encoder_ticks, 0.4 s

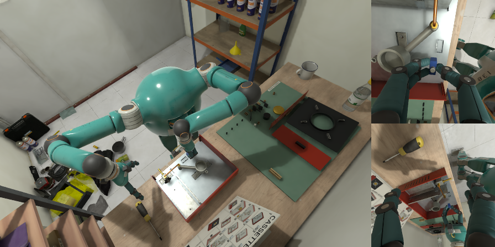R joints 135 113 -85 119 -55 94 51, 364 -333 201, 7 25 -97, -98 20 -1, 126, tips 0 -75 145, 12 74 147, -12 74 147. L joints 135 32 -82 109 -68 80 -66, 331 -72 95, 0 1 -100, -98 -19 0, 9, tips 0 13 145, 12 -13 147, -12 -13 146. Torso joints 411. Base. Camera 727 -192 972, -52 18 -83, 51 85 -13
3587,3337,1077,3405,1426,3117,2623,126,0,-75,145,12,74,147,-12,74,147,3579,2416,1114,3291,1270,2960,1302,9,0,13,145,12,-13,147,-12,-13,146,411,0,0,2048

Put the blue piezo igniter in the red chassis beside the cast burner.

3587,3337,1076,3406,1426,3116,2623,126,0,-76,145,12,74,146,-12,74,146,3559,2342,1093,3264,1226,2925,1333,0,0,-3,137,12,0,141,-12,-1,141,411,0,0,2048
